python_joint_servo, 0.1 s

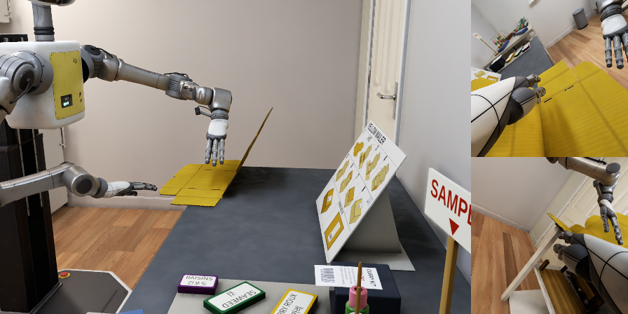R joints -18 37 -40 135 25 -37 -12, 344 -102 695, 22 31 -93, 54 75 38, 39, tips 31 105 101, 29 155 105, 5 165 110, -19 156 105. L joints 59 45 -61 103 86 -57 -23, 613 57 834, 0 0 -100, -8 100 0, 39, tips 30 -105 101, 29 -155 105, 5 -166 110, -19 -156 105. Torso joints 671. Base. Camera 891 -1530 1275, -12 96 -26, 99 12 -1
right.servo_j([-0.317, 0.644, -0.698, 2.349, 0.433, -0.647, -0.205])
right.gripper.move(0.039)
right.move_thumb(0.031, 0.105, 0.101)
right.move_index(0.029, 0.155, 0.105)
right.move_middle(0.005, 0.165, 0.110)
right.move_ring(-0.019, 0.156, 0.105)
left.servo_j([1.027, 0.779, -1.065, 1.800, 1.505, -1.003, -0.408])
left.gripper.move(0.039)
left.move_thumb(0.030, -0.105, 0.101)
left.move_index(0.029, -0.155, 0.105)
left.move_middle(0.005, -0.166, 0.110)
left.move_ring(-0.019, -0.156, 0.105)
torso.move(0.671)
base.move(0.000, 0.000, 0.000)

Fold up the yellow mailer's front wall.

right.servo_j([-0.312, 0.595, -0.726, 2.308, 0.401, -0.644, -0.218])
right.gripper.move(0.038)
right.move_thumb(0.030, 0.105, 0.101)
right.move_index(0.029, 0.154, 0.105)
right.move_middle(0.005, 0.166, 0.110)
left.servo_j([1.026, 0.780, -1.066, 1.803, 1.498, -1.000, -0.401])
left.move_thumb(0.031, -0.104, 0.100)
